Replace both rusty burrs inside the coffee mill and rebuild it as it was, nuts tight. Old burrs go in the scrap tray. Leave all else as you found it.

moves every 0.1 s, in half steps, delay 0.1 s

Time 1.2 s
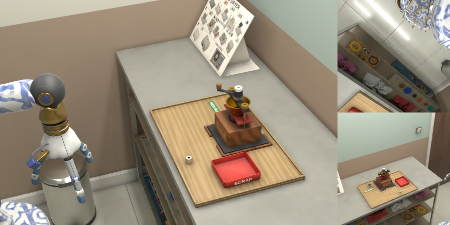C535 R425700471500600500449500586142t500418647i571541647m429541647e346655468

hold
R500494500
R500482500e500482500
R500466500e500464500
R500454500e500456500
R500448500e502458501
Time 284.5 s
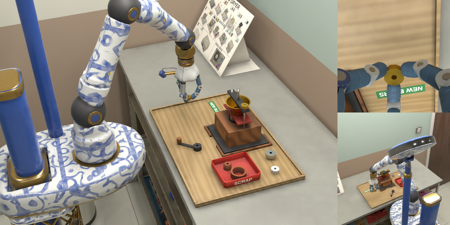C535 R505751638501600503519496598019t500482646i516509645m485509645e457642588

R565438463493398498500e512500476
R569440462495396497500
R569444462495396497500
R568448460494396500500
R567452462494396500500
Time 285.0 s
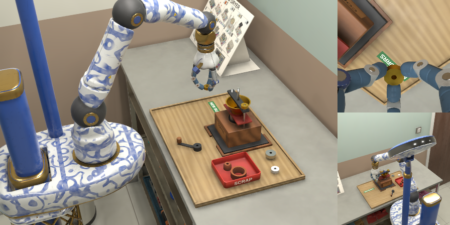C535 R523735627501600499429502570019t500482646i516509645m485509645e462643581

R563458463494396500500
R556464467494396500500
R547472474492398502500
R538480478493400504500
R527486485495406503500
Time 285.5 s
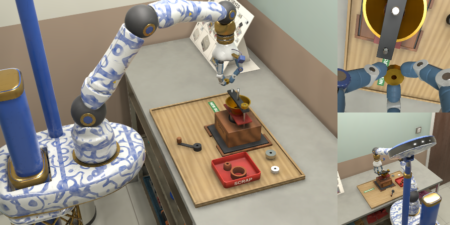C535 R537725619502600494402501481019t500482646i516509645m485509645e471648576

R518492489495422503500
R507500494497446503500e527520470
R504500499498470500500e529522460
R503498497
R500498500500498500500t500505498i493497497m508496496
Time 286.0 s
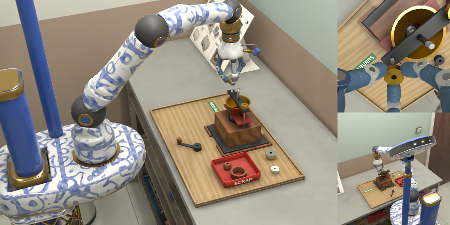C535 R540725617503600492420498440019t500482646i516509645m485509645e477653570

hold
hold
R500506498502500501500m508495496
R500514500506500500500
R501522498508500500500
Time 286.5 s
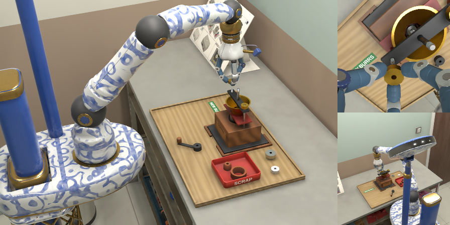C535 R540726618502600494420498440020t500482646i516509645m485508646e477653569

R501524498506500500500e508506482
R502522500504500501500
R502518500
R500514500
R498512500
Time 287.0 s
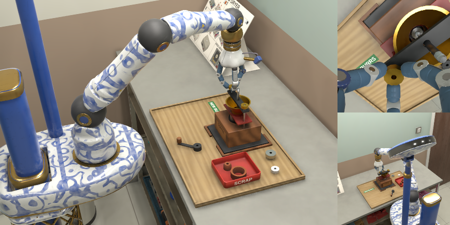C535 R541732617502600498420500440020t500482646i516509645m485508646e479654567

R500508500
R500504500
Ri494496497m508496496
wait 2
R498500500491518496500
R499500502482538494500
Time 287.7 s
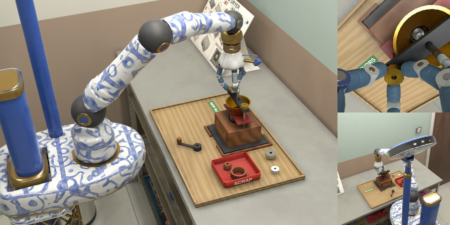C535 R541733617502600497419500441020t500482646i516509645m485509645e479654568

R499500502486564495500
R498500500498588492500
R498500499501602489500t500507497i491496496m508495496
R498500500503610487500t500508497i490496496m509494496
R500500500503612487500t500510496m509494495
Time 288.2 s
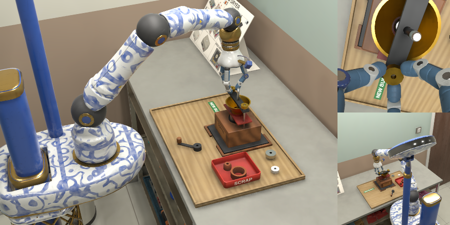C535 R540733618503599488401505513020t500481646i517508645m486508645e476652576

R500500498503612489500
R500500500503612489500
R498500500503612489500
R498500500503612489500
R498500500503612489500
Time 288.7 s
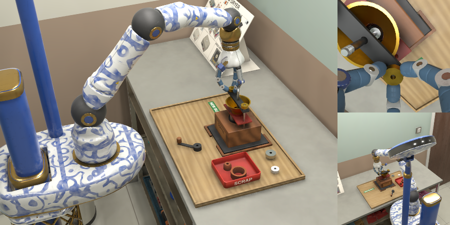C535 R541733617503599489465512593020t500481646i515508645m485508645e473650581

R498500500503612487500
R498500500503612487500
R498500500503612489500
R498500500503612489500
R498500500503610487500
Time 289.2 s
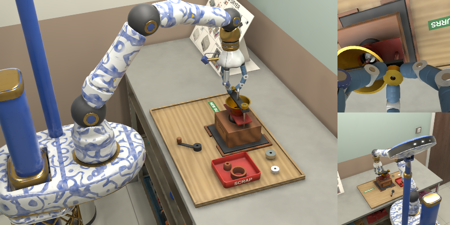C535 R540733617503599489565506576019t500482646i515509645m484509646e470649586

R498500500503612487500i494495497m512494494
R499500502503612489500
R499500502503612489500
R499500502503610487500e495500512
R500500502503610487500
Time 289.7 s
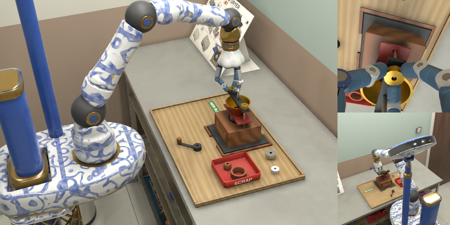C535 R540733617503599489598495479020t500483645i515510645m484510646e468649591

R500500500503612487500t500507497i492495497m512491493
R500500500503612487500
R500500502503610487500
R500500500503612487500
R500500500503612487500
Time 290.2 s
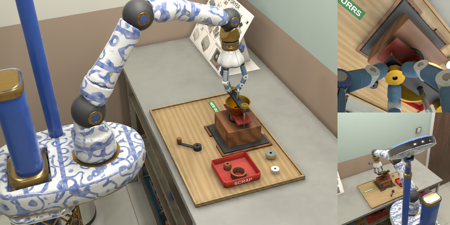C535 R540733617504599488529488405020t500484645i516510646m485510646e466649595

R500500500503612489500
R500500500503612489500i490494495
R500502500503610487500
R500500500503606487500
R498500500503598489500i489495495m510492495
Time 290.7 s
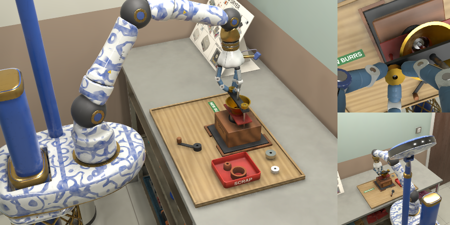C535 R540733617504599489431494428019t500483646i517509646m486509645e463650601

R498502500502576493500e485516545
R500502500501548496500e480526567
R500500502499522496500
hold
hold
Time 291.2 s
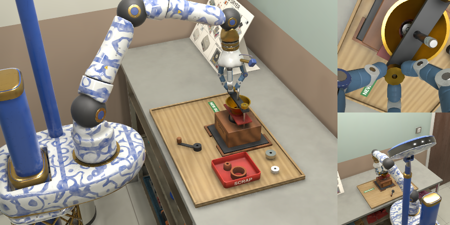C535 R540733617504599489404500471019t500482646i517509646m486509645e460654610

Rt500507497i491498496m507494496
Rt500505498i493498497m505495497e498504507
R500500500t500502499i497499499m502498499
R500498500t500499500i501500500m500501500e498506509
R500496500498496500500t500499500m499501500e497506511
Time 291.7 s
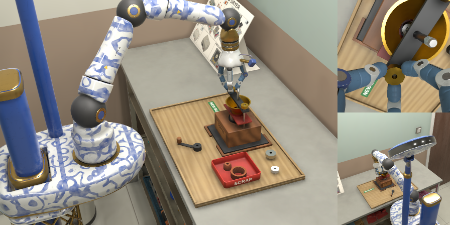C535 R540733617504599489404500471021t500482646i517509646m486509645e460654612

R498492500499486502500t500498500i502501500m499501500e498502507
R498486499499462504500t500498500i502501500m498501500
R500480498498436507500t500496500i503502500m497501500
R501480498496414509500i502501500m497501500
R502484500497400511500t500497500i501501500m496501500
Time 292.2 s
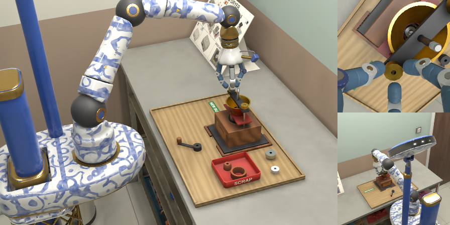C535 R540729617504599488421496438028t500478646i521511647m483511646e460653609

R500490500497394513500m497501501
R500496498497394513500t500499500i501501500m497501501
R500500498497392513500
R500500500497392511500
R500500500497392511500t500499500
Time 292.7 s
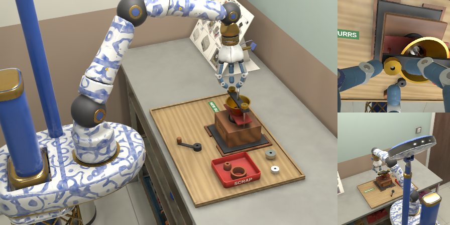C535 R540728617503599488511488401033t500476646i522512647m479512646e462650603

R500500500497392513500
R500500500497392513500
R500500500497394511500
R498498500497394511500
R500500500497392513500
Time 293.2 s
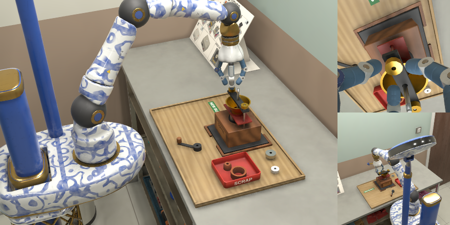C535 R540728617504599488591492460034t500475646i522512647m479512646e464649597

R500500498495392514500
R500500500497392511500
R500498500497392511500
R500500498497392513500
R500500500497392513500
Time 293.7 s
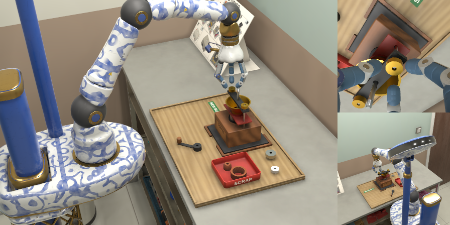C535 R540728617504599488581504558034t500475646i522512647m479512646e466648592

R500500500497394511500
R500500500497394511500
R500500500497392511500
R500500500497392511500
R500500500497392511500
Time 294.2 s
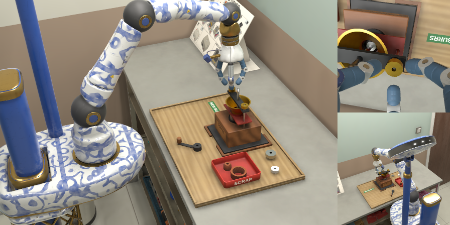C535 R540728617504599489492511599034t500475646i522512647m479512646e468648588

R500500500495392512500
R500500500495392512500
R500500500497392513500
R500500498497392513500
R500502498497392511500
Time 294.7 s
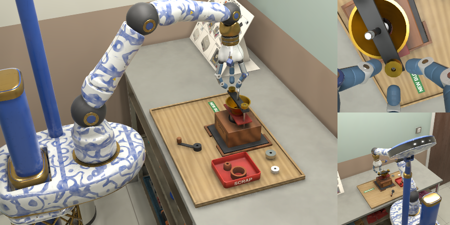C535 R540728617503599488410508543034t500475646i522512647m479512646e471649583

R498506500497394511500
R500514500497398511500
R500520500499406511500
R500520500498430509500e517510479
R500516500499456504500e527518462
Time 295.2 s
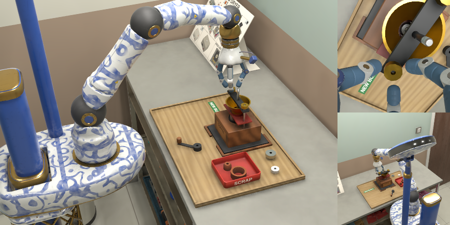C535 R540732617503599488412497453034t500475646i522512647m479512646e475651578

R500508500500478502500e522516465
R500500498
hold
hold
Rt500502500i497499500m502499500
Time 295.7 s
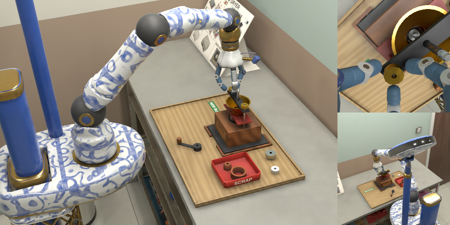C535 R540733617504599488420496440034t500475646i522512647m479512646e477653574

Rt500504500i495498500m504498500
hold
Rt500504500i496497500m504498500
Rt500504500i496497500m504498500
Rt500504500i495497500m504498500
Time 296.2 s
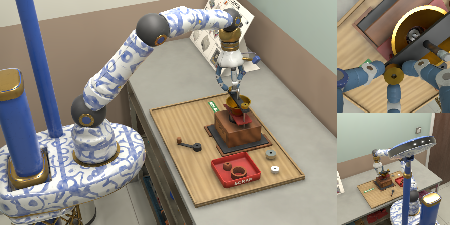C535 R540733617504599488420496440023t500480647i517510647m484509647e477653574

Rt500499500i500500499m504497500
R500500500t500501499i497498498m501499499
Rt500505498i492495496m506496497
Rt500509497i488493495m509495495
R500500500500502500500
R500498500500516498500
R500498500501536496500i490493495
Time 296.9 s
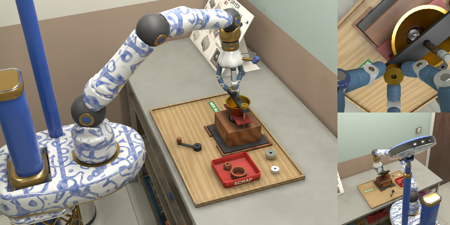C535 R540733617503599488417496445020t500481646i516509647m486509646e477653574

R500498500502564493500
R500498500504588491500
R500500500503602489500i488494494m509493495
R500500500503610489500t500509496i487494493m510492494
R500498500503612489500t500510495i486494493m511491493
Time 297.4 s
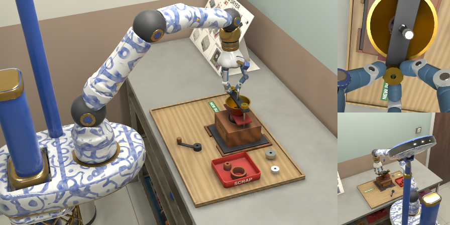C535 R540733617503599489403506524020t500481647i516508646m486509646e475651578

R500498500503612487500t500511495i485494493
R500498498501612487500
R498498499503610489500
R500498500503610489500i487495494m512491493
R500498500503612487500
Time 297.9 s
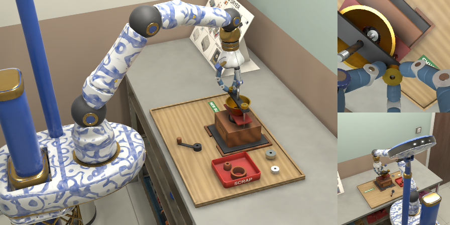C535 R540733617503599489474512596019t500481646i515508646m485509646e472650584

R500500498503612487500
R498500499503612489500
R498498499503612489500
R498498499503612487500
R498500499503610487500m514489491
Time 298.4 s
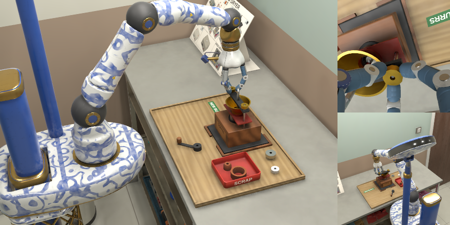C535 R540733617503599489573505568019t500482646i514509646m484509647e469649589

R498500499503612487500
R498498499503612489500
R498498500503612489500
R498500500503612487500
R498500500503612487500
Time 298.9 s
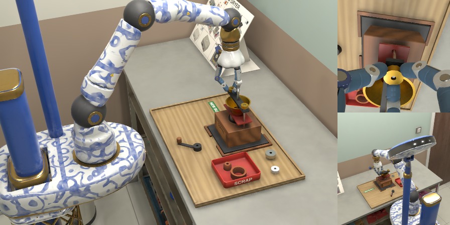C535 R541733617503599489595493469019t500483646i514509646m484509647e466649594

R498500500503610489500
R498500500503612489500
R498500500503612487500
R498500500503610487500t500508496m515490491
R498500500503610487500
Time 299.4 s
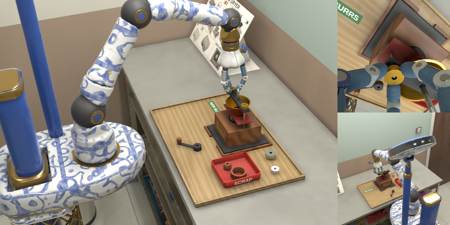C535 R540733617504599489518488402019t500483646i515509647m485509646e464650599

R498500500503612489500
R498498500503614489500
R498500500503612487500i485494492
R498500500503606487500
R498498500501598489500m513491493
